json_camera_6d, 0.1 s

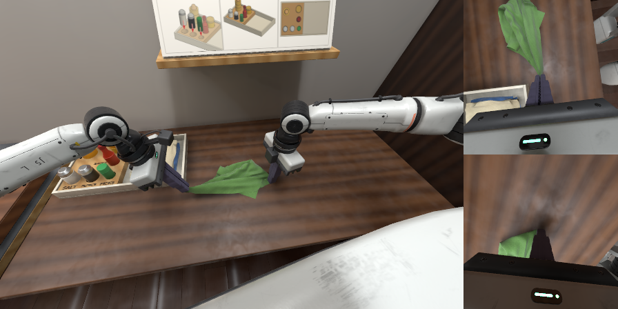R 139 85 580, -2 66 75, 37 70 -61, 0. L -144 97 503, 34 58 74, 15 74 -65, 2. Base. Head -19 49. Camera 1305, 0 -66 -75
{"right": {"position": [0.139, 0.085, 0.580], "rotation": [0.929, -0.266, 0.259, 0.370, 0.705, -0.605], "gripper": 0.000}, "left": {"position": [-0.144, 0.097, 0.503], "rotation": [0.927, -0.335, -0.167, 0.151, 0.743, -0.652], "gripper": 0.002}, "base": [0.000, 0.000, 0.000], "head": [-0.329, 0.850]}

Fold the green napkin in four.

{"right": {"position": [0.141, 0.090, 0.584], "rotation": [0.929, -0.267, 0.256, 0.370, 0.700, -0.611], "gripper": 0.000}, "left": {"position": [-0.150, 0.098, 0.501], "rotation": [0.929, -0.333, -0.164, 0.151, 0.742, -0.653], "gripper": 0.005}, "base": [0.000, 0.000, 0.000], "head": [-0.327, 0.850]}
